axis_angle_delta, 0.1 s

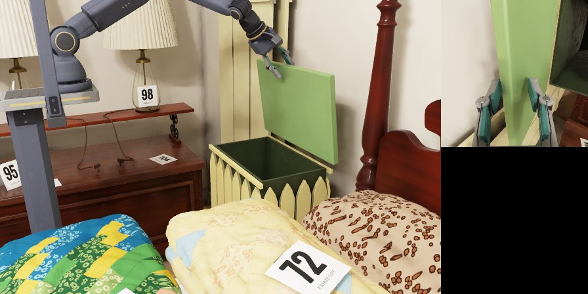R 722 -204 1029, 63 0 -77, -77 0 -63, 41. Camera 55 -1269 1218, 37 87 -33, 92 -40 -2

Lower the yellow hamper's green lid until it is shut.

position: -4.7 0.1 -1.8; rotation: 0.02 -1.00 0.00 6.5; gripper: 4.1
